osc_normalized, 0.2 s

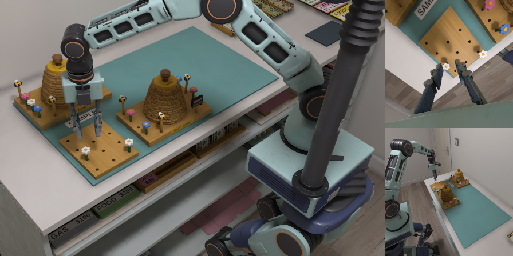R 449 427 121, 0 -1 -100, -48 -88 1, 36. Base. Camera -430 917 1021, 52 -53 -67, -68 -73 5

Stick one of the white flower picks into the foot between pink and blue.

[-0.037, 0.089, -0.064, 0.007, 0.004, -0.028, 0.48, 0.000, 0.000, 0.000]
